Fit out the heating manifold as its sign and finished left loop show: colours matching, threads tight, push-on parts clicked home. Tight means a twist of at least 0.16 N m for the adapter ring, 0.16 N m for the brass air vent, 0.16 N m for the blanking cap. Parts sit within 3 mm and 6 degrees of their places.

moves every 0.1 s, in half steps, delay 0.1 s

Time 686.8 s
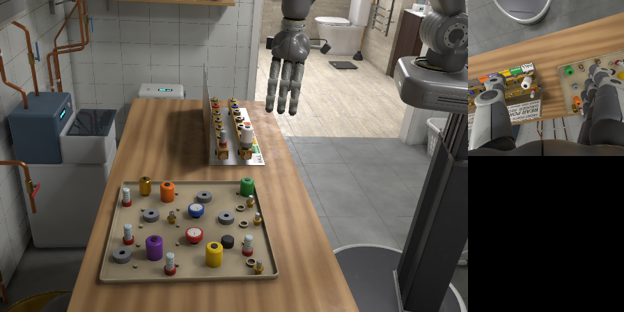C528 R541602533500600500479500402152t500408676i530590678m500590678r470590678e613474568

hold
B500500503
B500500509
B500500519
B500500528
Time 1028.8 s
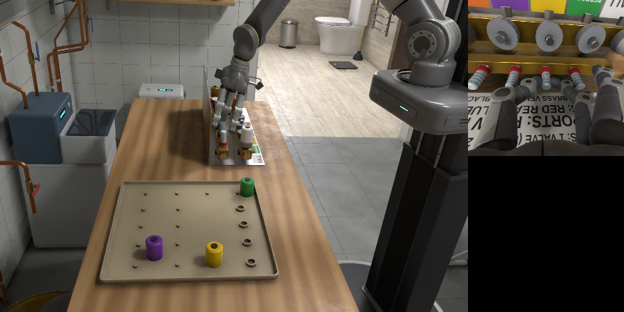C528 R497645590472596490513494401011t500483675i530595676m500517677r470594676e574499583

hold
Rt500514494m500477490
R500496500t500500499m500499500
Rt500498500m500501500
Rt500498500m500502500
Rt500497500m500503499
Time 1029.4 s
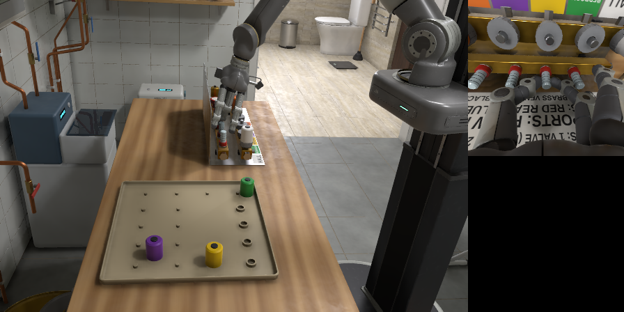C528 R497644590472596490512494401015t500480675i530595676m500518678r470594676e574499583

Ri500502499r500502499
Ri500504498r500504498
R502492499t500490500i500515492m500510500r500516492
R501484498t500481501i500519489m500518501r500520489
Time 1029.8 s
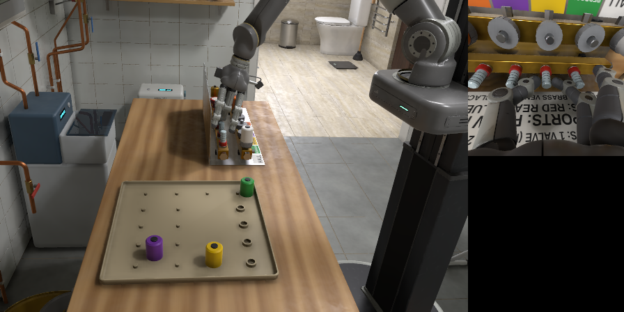C528 R497644590472596490512494401021t500477675i530598675m500522677r470597675e574499583

R505466488i500518489m500517501r500516490
R510450476501500498500t500488500i500514489r500513491
R517446451t500494500i500510492r500510492
R523454422i500507494r500508494
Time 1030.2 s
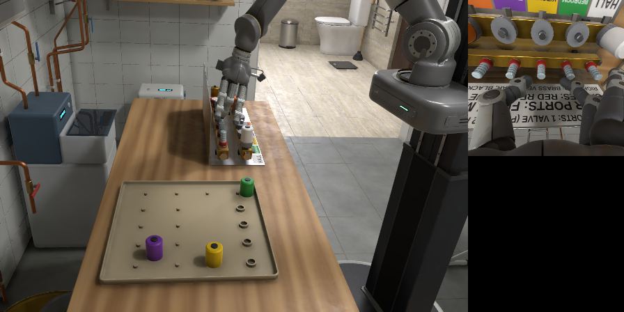C528 R499635587473596491512494401056t500460676i530619662m500539678r470618662e577494579

R524462407501498498500r500505496
R523468403501498496500
R518476401501500496500i500501499
R511484397501500496500i500502498
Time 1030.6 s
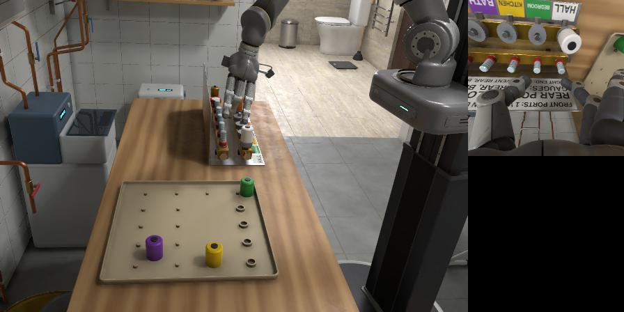C528 R504627566474596492513495401058t500458676i530623659m500540678r470625657e581484566

R500490396e491486428
R490494397501498496500e485492429
R483498396i500503497e480500433
R480502398501500496500
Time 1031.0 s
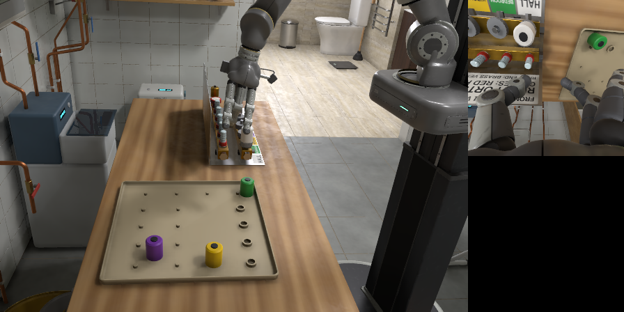C528 R504625543477597492513495401058t500458676i530622659m500540678r470625657e580480550

R476504399
R470504398499498498500
R468508399501498498500
R466510402501498498500
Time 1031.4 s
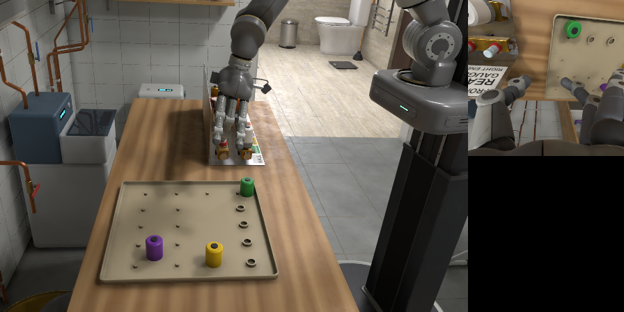C528 R498626521479598493513495401058t500458676i530622659m500540678r470625657e575482536

R464510402501498498500
R462510403499500498500
R461512403499500498500
R461512403501498498500
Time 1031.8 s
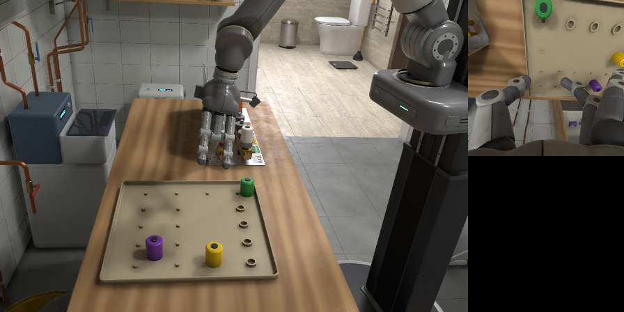C528 R490629499482598493514496401058t500458676i530622659m500540678r470625657e569488523

R461512403501498498500
R461512403e475546439
R461514405499500498500
R461516403
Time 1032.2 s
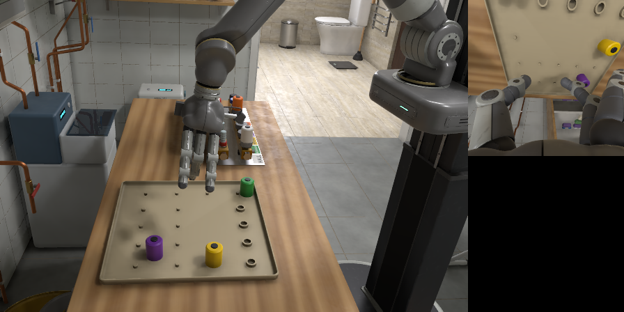C528 R481632478484599494514496401058t500458676i530622659m500540678r470625657e563497510

R459520404499498498500
R461522405501498498500
R462526407
R464530408
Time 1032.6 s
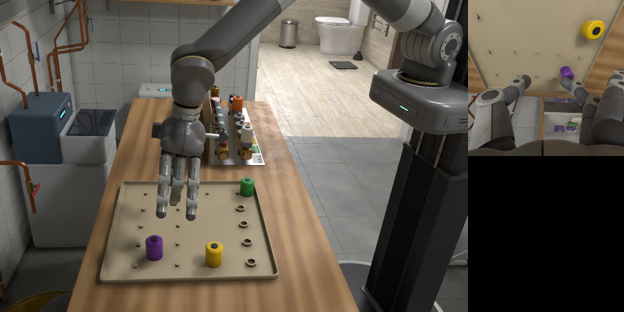C528 R473636457487599495515497401058t500458676i530622659m500540678r470625657e557511498

R468538420
R474544435
R484544459498500501500
R490536482
